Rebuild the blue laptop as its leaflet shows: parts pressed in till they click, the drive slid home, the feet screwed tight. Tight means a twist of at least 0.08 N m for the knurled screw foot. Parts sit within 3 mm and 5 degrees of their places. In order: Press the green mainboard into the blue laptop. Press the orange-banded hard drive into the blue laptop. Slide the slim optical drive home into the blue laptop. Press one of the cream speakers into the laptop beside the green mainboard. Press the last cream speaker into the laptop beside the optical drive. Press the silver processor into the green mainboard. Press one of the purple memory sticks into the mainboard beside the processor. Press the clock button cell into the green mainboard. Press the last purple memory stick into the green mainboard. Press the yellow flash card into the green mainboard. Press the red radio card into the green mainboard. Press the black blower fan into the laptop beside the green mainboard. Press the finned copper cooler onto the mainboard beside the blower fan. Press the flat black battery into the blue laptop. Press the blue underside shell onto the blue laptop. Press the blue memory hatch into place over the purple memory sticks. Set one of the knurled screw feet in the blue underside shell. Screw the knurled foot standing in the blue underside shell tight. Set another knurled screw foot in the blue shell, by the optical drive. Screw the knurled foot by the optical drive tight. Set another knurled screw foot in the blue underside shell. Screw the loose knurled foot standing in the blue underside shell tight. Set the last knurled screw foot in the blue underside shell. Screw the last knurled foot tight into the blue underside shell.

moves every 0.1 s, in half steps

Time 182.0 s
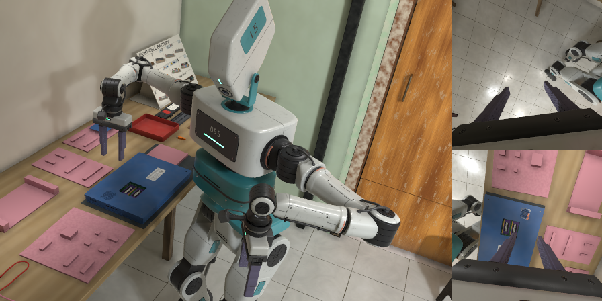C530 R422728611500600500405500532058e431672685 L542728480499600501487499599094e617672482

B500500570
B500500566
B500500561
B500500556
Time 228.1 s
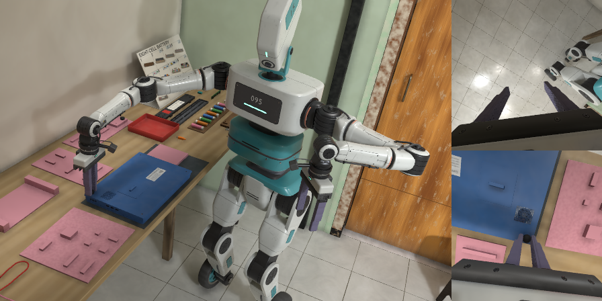C530 R406760601500600500459500409021e443683666 L590728550499600500473499596094e664671563

R500498500500604500500
R500498500500604500500
R500498500500604500500
R500498500500604500500
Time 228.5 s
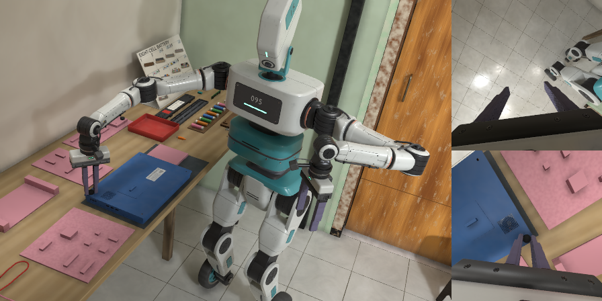C530 R406760601500600500407500464021e443683666 L590728550499600500473499596094e664671563

R500498500500604500500
R498498499500606500500
R498498499500606500500
R498498499500604500500
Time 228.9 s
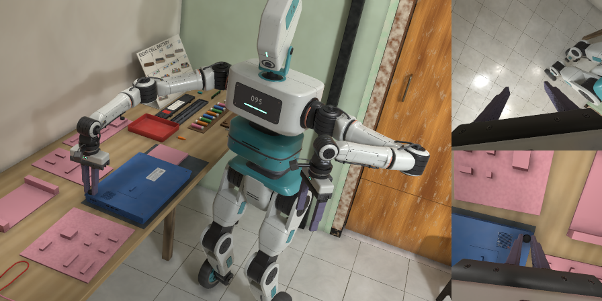C530 R406760601500600500409500542021e443683665 L590728550499600500473499596094e664671563

R498498499500604500500e500494500
R498498499499604502500
R498498499499604502500
R498498499500604500500
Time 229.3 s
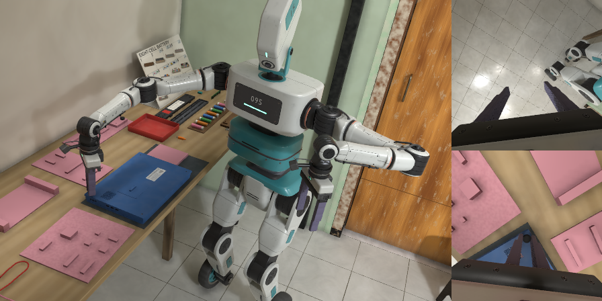C530 R406760601500600500466500594021e443683665 L590728550499600500473499596094e664671563

R498498499500604500500
R498498499499604502500
R498498499499606502500
R498498499500606500500
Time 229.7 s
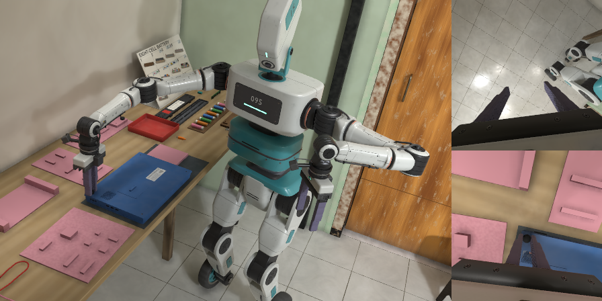C530 R406760601500600500543500590021e443683665 L590728550499600500473499596094e664671563

R498498499500604500500
R498498499500604500500
R500498500500606500500
R501498498500606500500
